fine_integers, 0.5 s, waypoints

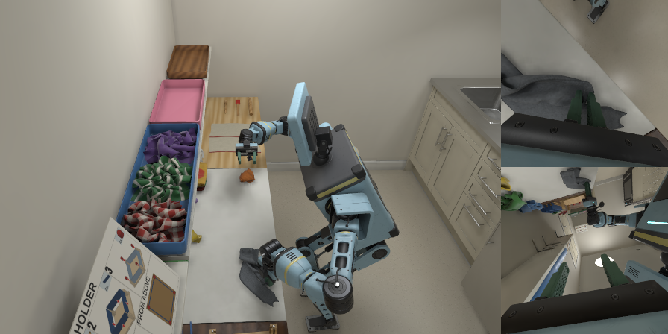R 450 -165 271, 1 100 1, -100 1 0, 60. L 374 336 14, -1 -1 -100, -53 85 -1, 11. Base. Camera 518 1239 1348, -5 -78 -62, -100 5 2
44982,-16468,27065,-11965,12080,12110,6032,37444,33559,1423,8635,-30101,153,1077,0,0,0

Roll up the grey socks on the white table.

44999,-16446,27064,-11966,12083,12110,5981,37416,33595,1229,8634,-30116,-25,311,-9,15,1
